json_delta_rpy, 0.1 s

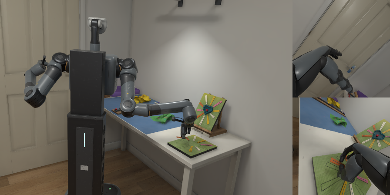R -79 -598 56, 1 0 -100, 99 -14 1, 0, tips 17 35 108, 25 58 109, 6 45 63, -14 43 57. L 365 422 381, 91 -40 -12, -41 -90 -11, 96, tips 17 13 122, 29 -106 123, 6 -107 125, -18 -107 121. Camera -1472 -352 683, 96 0 -27, 3 -100 8

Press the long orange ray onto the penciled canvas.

{"right": {"position": {"x": -0.2, "y": -0.2, "z": -5.2}}}
